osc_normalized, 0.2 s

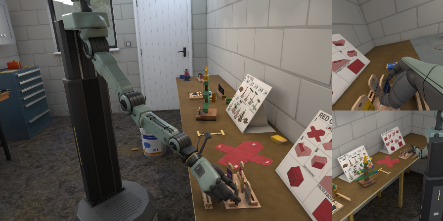R 950 -4 45, 57 51 -64, 67 -74 0, 28, tips 20 23 148, 20 89 150, 8 53 90, -13 48 80. Base. Camera 1334 -640 601, -71 63 -32, 68 73 -6

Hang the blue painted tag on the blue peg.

[0.000, 0.000, 0.000, 0.000, 0.000, 0.000, 0.63, 0.000, 0.013, 0.000, 0.000, -0.019, 0.000, 0.000, 0.000, 0.000, 0.000, 0.000, 0.000, 0.000, 0.000, 0.000]
